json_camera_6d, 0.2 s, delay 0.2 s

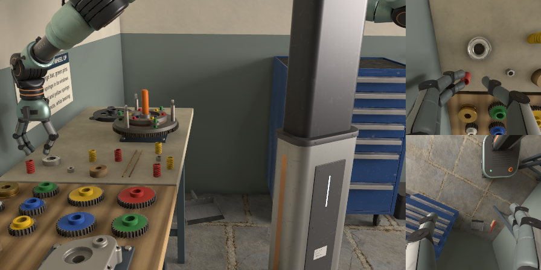R 403 -258 1463, -1 94 33, -88 15 -45, 126, tips 0 -75 146, 12 74 147, -12 74 147. L -464 39 1073, -5 94 33, 99 8 -8, 30, tips 0 24 146, 12 -23 147, -12 -23 147. Base. Camera 455, 1 -95 -32
{"right": {"position": [0.403, -0.258, 1.463], "rotation": [0.470, 0.292, -0.833, -0.883, 0.148, -0.446], "gripper": 0.126, "thumb": [0.000, -0.075, 0.146], "index": [0.012, 0.074, 0.147], "middle": [-0.012, 0.074, 0.147]}, "left": {"position": [-0.464, 0.039, 1.073], "rotation": [0.097, -0.328, 0.940, 0.994, 0.077, -0.075], "gripper": 0.030, "thumb": [0.000, 0.024, 0.146], "index": [0.012, -0.023, 0.147], "middle": [-0.012, -0.023, 0.147]}, "base": [0.000, 0.000, 0.000]}

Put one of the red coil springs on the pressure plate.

{"right": {"position": [0.403, -0.258, 1.463], "rotation": [0.470, 0.292, -0.833, -0.883, 0.148, -0.446], "gripper": 0.126, "thumb": [0.000, -0.075, 0.146], "index": [0.012, 0.074, 0.147], "middle": [-0.012, 0.074, 0.147]}, "left": {"position": [-0.484, 0.048, 1.061], "rotation": [0.033, -0.321, 0.946, 0.998, 0.054, -0.017], "gripper": 0.030, "thumb": [0.000, 0.025, 0.146], "index": [0.012, -0.023, 0.147], "middle": [-0.012, -0.023, 0.147]}, "base": [0.000, 0.000, 0.000]}
